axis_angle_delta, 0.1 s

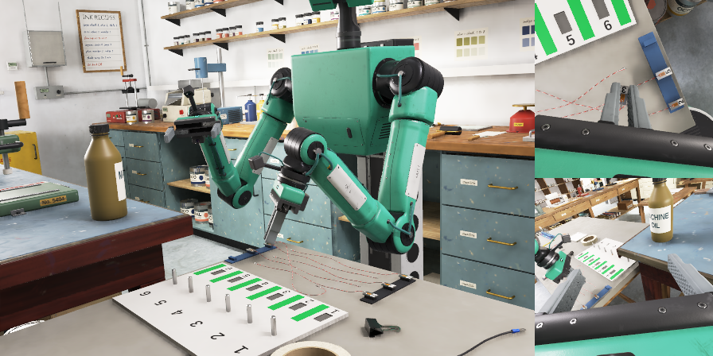R 573 -75 259, 66 74 -17, 74 -67 -4, 110. L 584 241 56, 36 -21 -91, -52 -86 -1, 11. Camera 1261 1104 393, -61 -77 -19, -78 63 -6

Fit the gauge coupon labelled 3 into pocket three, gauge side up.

right position: 0.0 0.0 0.0; rotation: -0.64 -0.77 0.02 0.1
left position: 0.4 -0.4 3.5; rotation: 0.08 0.08 -0.99 13.1; gripper: 0.0
